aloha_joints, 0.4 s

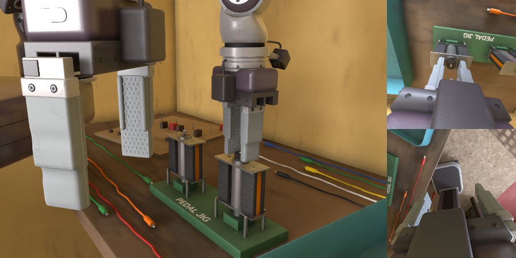R joints -16 -10 40 110 0 40 16, 332 -113 211, 0 0 -100, 0 -100 0, 94. L joints -6 13 32 105 0 30 -127, 397 157 142, 0 0 -100, -73 68 0, 30. Torso joints 760. Base. Camera 470 -338 304, -28 93 -25, 96 29 -1
[-0.096, 0.233, 0.559, 1.835, -0.001, 0.515, -2.223, 0.32, -0.272, -0.183, 0.706, 1.921, -0.001, 0.699, 0.273, 1.00, 0.760, 0.000, 0.000, 0.000]

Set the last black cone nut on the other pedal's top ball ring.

[0.010, 0.125, 0.527, 1.903, -0.001, 0.586, -2.220, 0.35, -0.273, -0.183, 0.705, 1.921, -0.001, 0.699, 0.274, 1.00, 0.760, 0.000, 0.000, 0.000]
